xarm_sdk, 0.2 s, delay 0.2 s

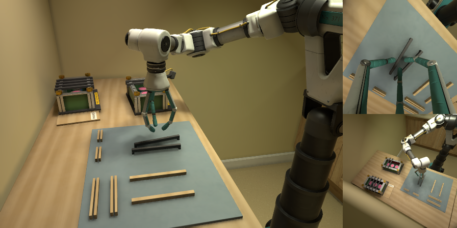R 502 -216 80, 0 0 -100, -8 100 0, 29, tips 0 -21 199, 18 11 199, -18 10 199. Base. Camera 683 558 521, -26 -86 -44, -96 28 1
arm.set_servo_cartesian([501.7, -215.5, 79.6, -179.8, -0.1, -175.5])
arm.set_gripper_position(142)
arm.move_thumb(0.0, -21.3, 199.1)
arm.move_index(18.2, 10.6, 199.0)
arm.move_middle(-17.8, 10.2, 199.2)
base.move(0.0, 0.0, 0.0)

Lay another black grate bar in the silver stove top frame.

arm.set_servo_cartesian([501.0, -209.6, 67.9, -180.2, 0.0, -175.5])
arm.set_gripper_position(144)
arm.move_index(18.1, 10.4, 199.0)
arm.move_middle(-18.1, 10.3, 199.2)
base.move(0.0, -0.1, 0.0)
